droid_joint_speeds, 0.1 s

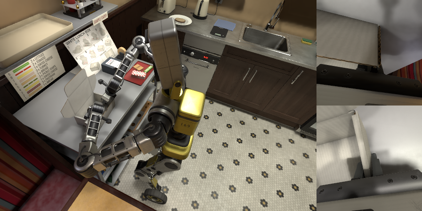R joints 105 21 -124 106 -114 57 -84, 484 -71 24, 45 1 -89, 0 -100 -1, 13. L joints 69 41 -81 114 49 -83 73, 471 138 25, 43 0 -90, 0 100 0, 9. Torso joints 402. Base. Camera -33 612 938, 14 -64 -75, -95 -30 9

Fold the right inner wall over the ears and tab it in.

[-0.01, 0.00, 0.00, 0.00, -0.01, 0.01, 0.01, 0.88, -0.01, 0.01, 0.00, 0.00, -0.01, 0.01, 0.00, 1.00, 0.003, 0.000, 0.000, 0.00]
